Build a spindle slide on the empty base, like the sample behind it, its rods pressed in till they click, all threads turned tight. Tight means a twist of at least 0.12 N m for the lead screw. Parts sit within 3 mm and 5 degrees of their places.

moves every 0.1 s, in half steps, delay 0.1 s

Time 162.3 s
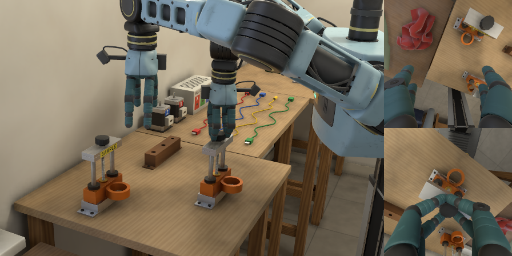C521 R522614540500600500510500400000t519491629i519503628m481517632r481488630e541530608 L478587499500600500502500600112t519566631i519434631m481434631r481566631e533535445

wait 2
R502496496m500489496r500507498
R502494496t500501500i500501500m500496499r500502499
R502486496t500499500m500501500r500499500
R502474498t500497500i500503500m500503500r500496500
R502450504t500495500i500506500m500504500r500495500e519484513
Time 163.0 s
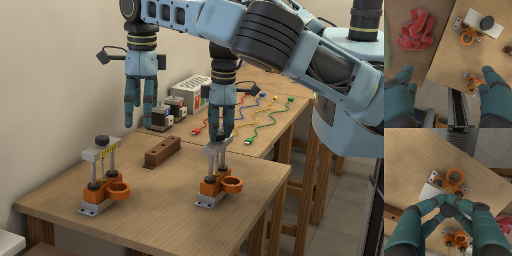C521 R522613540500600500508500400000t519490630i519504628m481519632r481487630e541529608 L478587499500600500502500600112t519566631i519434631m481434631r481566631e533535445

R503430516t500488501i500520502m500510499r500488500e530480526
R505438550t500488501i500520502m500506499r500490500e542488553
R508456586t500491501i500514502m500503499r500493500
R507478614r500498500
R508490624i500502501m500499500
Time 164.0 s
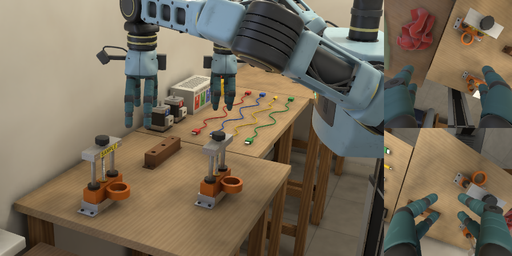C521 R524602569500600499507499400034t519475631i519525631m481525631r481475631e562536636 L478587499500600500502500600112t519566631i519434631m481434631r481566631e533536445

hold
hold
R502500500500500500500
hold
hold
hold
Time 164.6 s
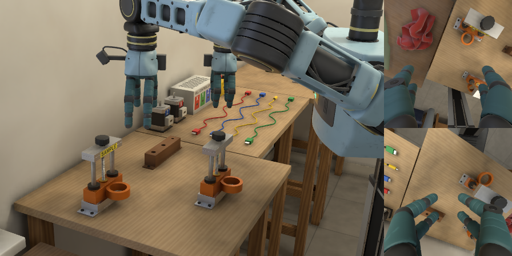C521 R524602572500600500507500400034t519475631i519525631m481525631r481475631e563537637 L478587498500600500502500600112t519566631i519434631m481434631r481566631e533536445

hold
hold
hold
hold
hold
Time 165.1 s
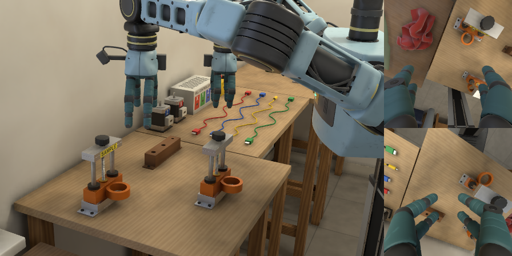C521 R524602572500600500507500400034t519475631i519525631m481525631r481475631e563537637 L478587499500600500502500600112t519566631i519434631m481434631r481566631e533535445

hold
hold
hold
hold
hold
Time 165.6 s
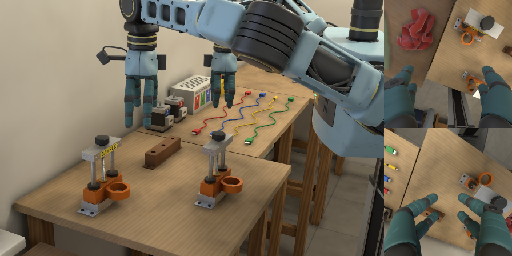C521 R524602572500600500507500400034t519475631i519525631m481525631r481475631e563537637 L478587499500600500502500600112t519566631i519434631m481434631r481566631e533535445

done
